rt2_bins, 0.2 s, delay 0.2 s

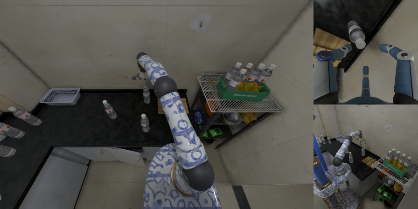R 720 249 282, 33 4 -94, 94 10 34, 75, tips 0 -46 147, 40 23 147, -39 23 147. Base. Head 0 52. Camera 16 153 850, 62 0 -78, 0 -100 0

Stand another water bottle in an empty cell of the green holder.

0 128 128 128 128 128 128 119 128 128 128 128 128 128 128 128 128 128 128 128 128 128
